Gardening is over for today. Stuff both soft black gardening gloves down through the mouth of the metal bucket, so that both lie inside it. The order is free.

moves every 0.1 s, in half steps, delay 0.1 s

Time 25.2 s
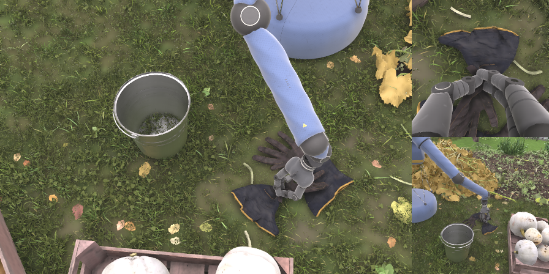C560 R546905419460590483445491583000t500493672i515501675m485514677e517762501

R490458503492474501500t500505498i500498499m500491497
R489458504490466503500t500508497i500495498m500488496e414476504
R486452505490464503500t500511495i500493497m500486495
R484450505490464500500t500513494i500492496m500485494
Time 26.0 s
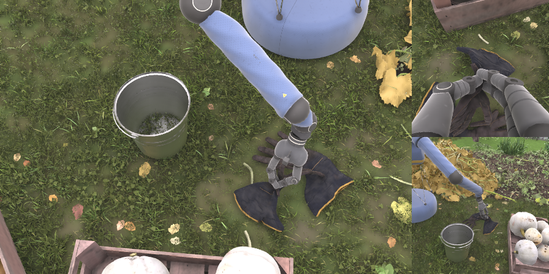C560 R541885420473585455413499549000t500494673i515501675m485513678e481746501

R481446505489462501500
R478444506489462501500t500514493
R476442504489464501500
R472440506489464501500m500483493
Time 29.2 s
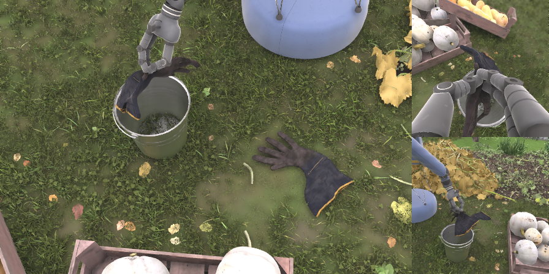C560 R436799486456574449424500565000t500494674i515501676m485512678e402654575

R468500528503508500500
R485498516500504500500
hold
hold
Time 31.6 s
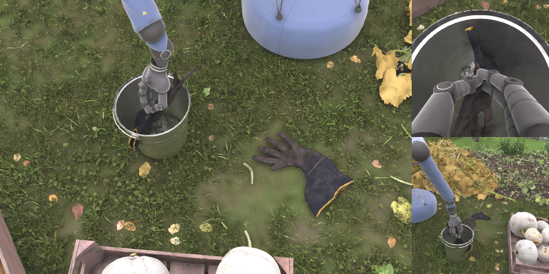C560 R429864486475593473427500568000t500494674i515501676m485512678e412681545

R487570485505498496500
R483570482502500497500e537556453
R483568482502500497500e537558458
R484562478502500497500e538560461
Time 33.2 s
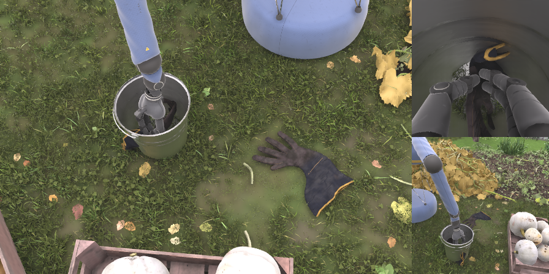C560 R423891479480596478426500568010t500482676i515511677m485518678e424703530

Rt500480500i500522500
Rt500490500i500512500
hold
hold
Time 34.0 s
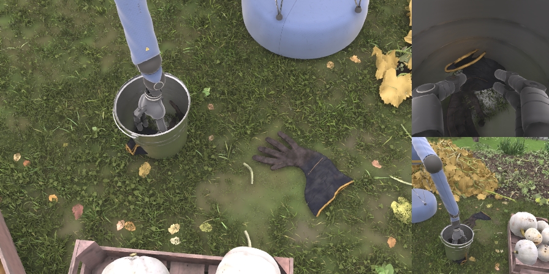C560 R423891479480596478426500568059t500458676i515540678m485540678e424703530

hold
R500494500
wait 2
R502496501
hold
R502494501
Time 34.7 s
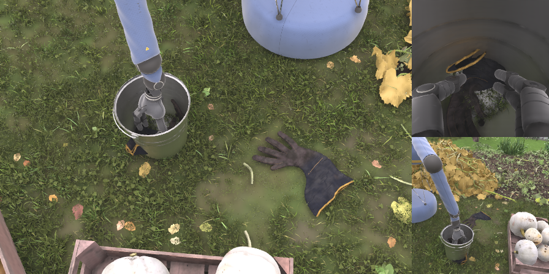C560 R423891479480596478426500568059t500458676i515540678m485540678e424702530

R504478505498500503500
R507458508495500504500
R512434514492500507500
R515414519490500510500
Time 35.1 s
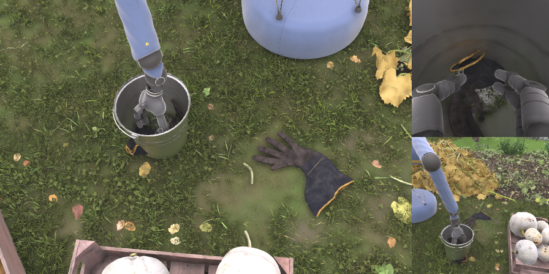C560 R424885480478595476426500568059t500458676i515540678m485540678e422699532

R518400522486500512500
R520394520486500512500
R520390523485500513500
R521390522485500513500
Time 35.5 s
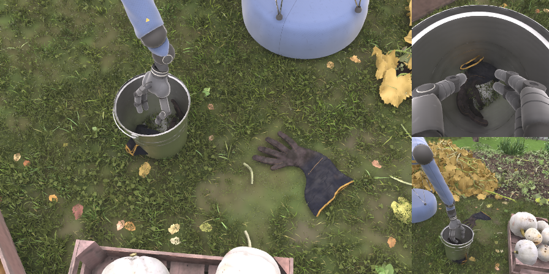C560 R428864484470590467426500568059t500458676i515540678m485540678e414686541

R525390520485500513500
R533394513485500513500t500496500i500505500m500504500
R550404501483496512500t500487500i500513500m500513500
R568420484484492511500t500479500i500521500m500521500
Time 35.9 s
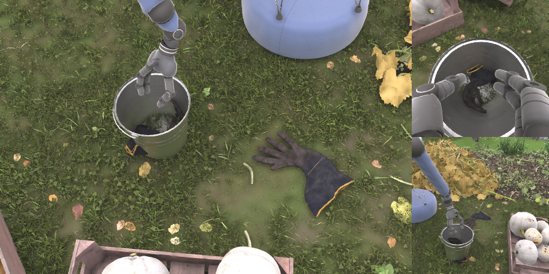C560 R434842487462582458426500567063t500457676i515542678m485542678e408674551

R581448467488484509500t500474500i500526500m500526500
R592470453492478507500i500523500m500523500
R594488447495478504500t500485500
R598496442494478501500
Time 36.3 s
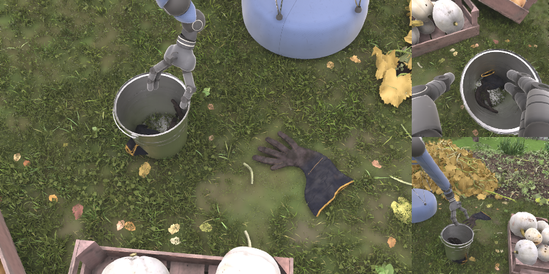C560 R451832479463577448418500557117t500430677i515570679m485570679e409674551

R595500442494478501500t500495500
R593502443496480502500
R595502442496480502500t500500499
R596504445493480502500t500501500e533540447
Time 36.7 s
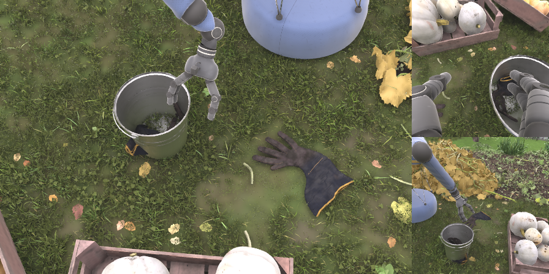C560 R471833466471575441410500544126t500424677i515573679m485573678e413682542

R596508451493478502500e535540449
R606514448493476502500e541546443
R602524460497476500500
R598532472500476500500
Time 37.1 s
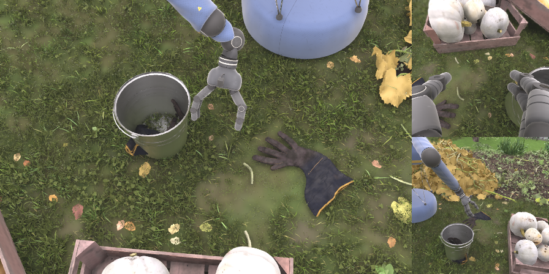C560 R492836455480572434404500530126t500425677i515573678m485573678e420691531

R598538478502476501500
R598544485502474501500
R593548491503474500500
R592552495504476498500
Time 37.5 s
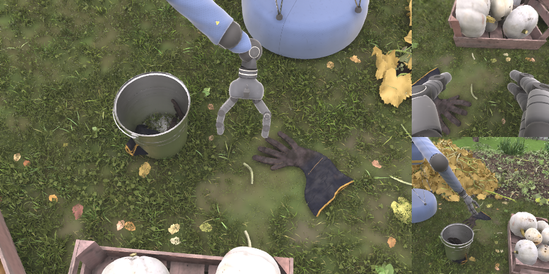C560 R513845450491573432401499511125t500425677i515573678m485573678e430702521

R594554497503476500500e556548457
R594554500503476500500e559544457
R591554500503474500500
R590556501503472500500
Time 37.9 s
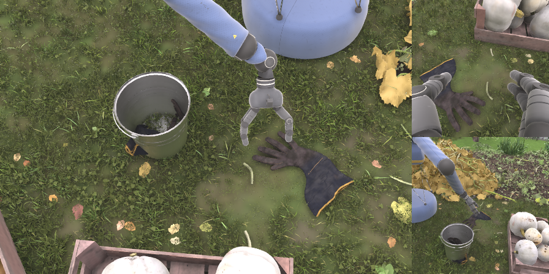C560 R533857449504575434400499494125t500425677i515573678m485573678e442712512

R586560506504470501500
R583562511506468502500
R576562516508466503500
R570560521508464506500e560526468
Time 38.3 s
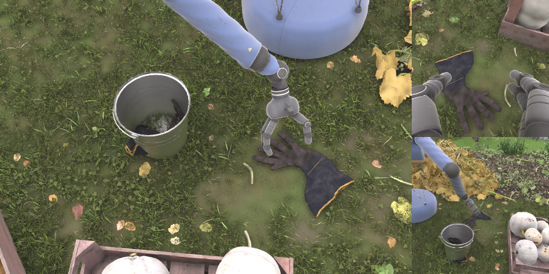C560 R554873450519578440405498468125t500425677i515573678m485573678e457723504

R559558525508464509500e572508452
R552554525508464509500e585496442
R543550523508466509500e587490443
R535540520507472508500e580492453
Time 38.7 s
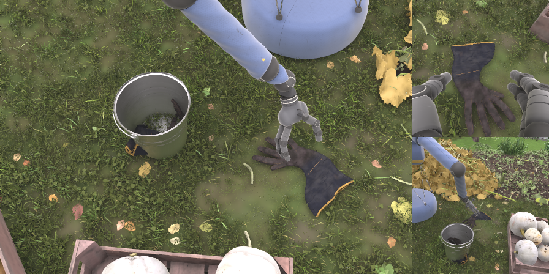C560 R565885455528582450415496447125t500425677i515573678m485573678e469724495

R526530515505478506500e561496467
R517518511505486504500e542498479
R507508508503494502500e523500490
hold
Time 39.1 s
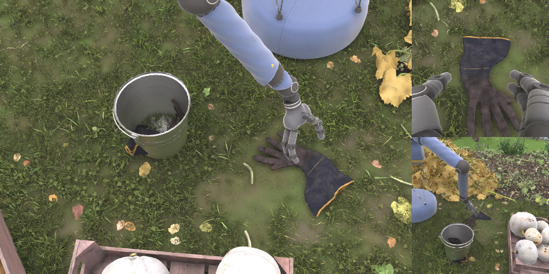C560 R570891458531584457424495435125t500425677i515573678m485573678e482723488

hold
R500496500
R503498500
R510512497502500501500
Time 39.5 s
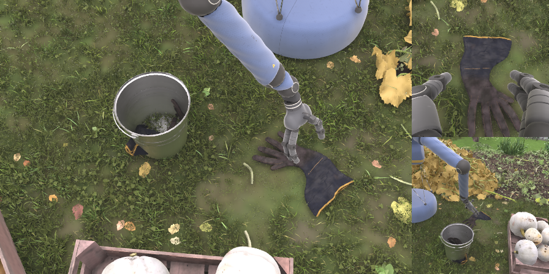C560 R570891458531585457424495435125t500425677i515573678m485573678e483723487

R515528497503500502500
R522544494506502505500
R526554492508504506500
R524550496506502505500
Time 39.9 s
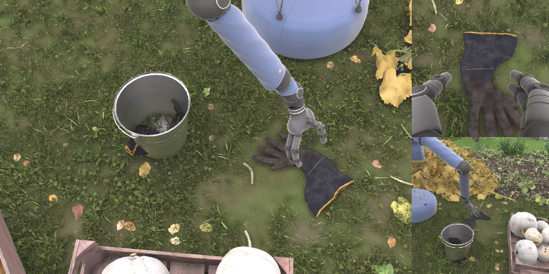C560 R574899457529587460424495436125t500425677i515573678m485573678e488727486

R514540498
R507532498
R503530500
R501528498
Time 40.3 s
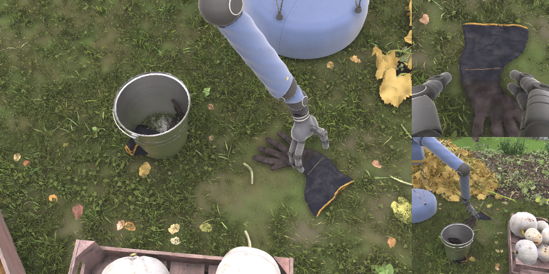C560 R576908456527588461423496436125t500425677i515573678m485573678e496734487

R502524501
R500514503
hold
hold
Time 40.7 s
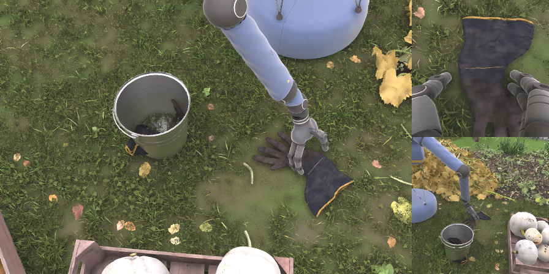C560 R576913457527588461423495436126t500425677i515573678m485574678e499738488

R498498499t500504500i500497500m500496500
Rt500505501m500496501
Rt500514501i500490501m500489501
Rt500524502i500484502m500481502
R500498500499502502500t500526501i500483502m500479502
Rt500521500i500486500m500481501
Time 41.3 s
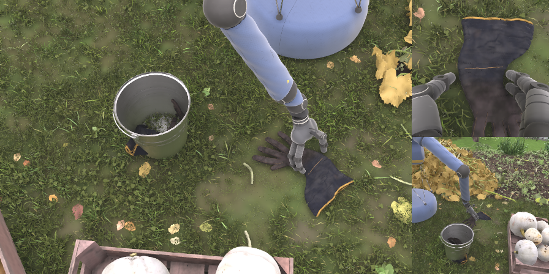C560 R576912456527588461423495436103t500438678i515562680m485566679e499738488

R500500500499500502500t500515498i500489499m500484500
Rt500512498i500491498m500483499
Rt500513497i500490498m500481498
R502500501500500500500t500518496i500484497m500474497
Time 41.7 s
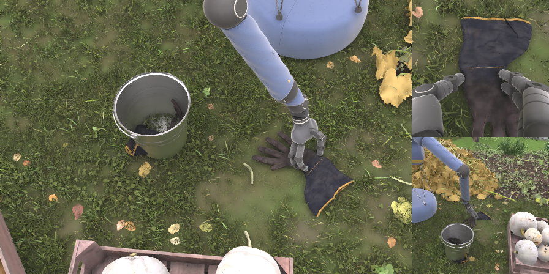C560 R576912456526588460423494436074t500456677i515548679m485557679e499738488

Rt500512497i500488498m500478498
R502498504500500500500t500507499m500483499
R502498504t500499501i500500501m500490500
R502500501500500500500t500495502i500504501m500495500
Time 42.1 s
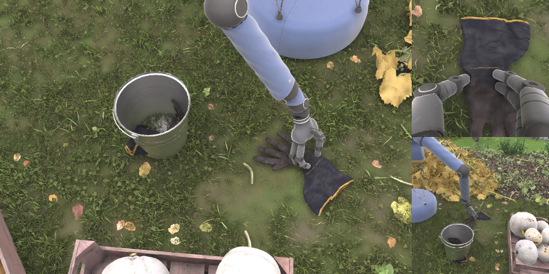C560 R576912456525588460423493436051t500466675i515535676m485544678e500738488

Rt500492501i500506501m500498500
R502498501500500500500t500500501i500501501m500499500
Rt500505500i500497500m500497500
R502498501499500502500t500512498i500492499m500493499
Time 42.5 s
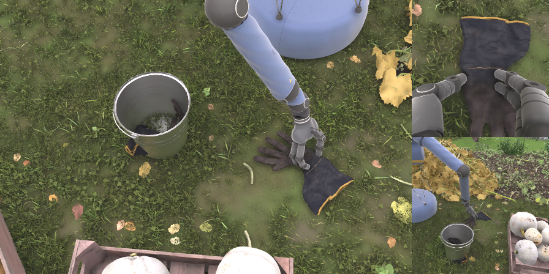C560 R576912456524588460424492436059t500460676i515539678m485544678e500738488

Rt500518496i500487498m500486498
R500500500498500503500t500523493i500484496m500481496
R502498501t500520494i500485497m500480497
Rt500517495i500488497m500481497
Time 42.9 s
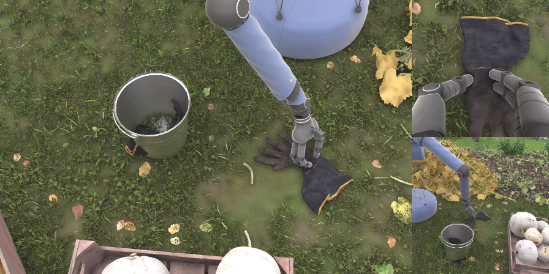C560 R576913456523588459424490436032t500476673i515525675m485537677e501738488

Rt500511498i500492499
Ri500495500m500486498
Rt500506500i500497501
Rt500507498i500496500m500486497
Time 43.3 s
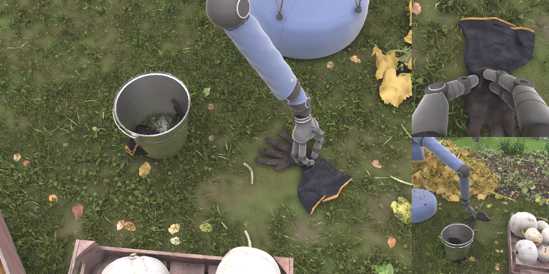C560 R576912456523588459424490436015t500485672i515515674m485530677e501738488

R500496500t500510497i500494499m500484496
Rt500511496i500494498m500483496
Rt500511496i500493498m500483496
Rt500511496i500493498m500484496
Rm500484496
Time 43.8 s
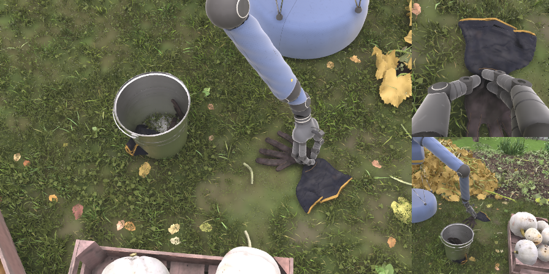C560 R576912456523588459424490436006t500490671i515512674m485525677e501738488

Rt500510496i500492498
Rt500510496m500484496
Rt500511496i500491497
hold
Rt500511495i500490496m500484495
Rt500511495i500489496
R502492504t500511495
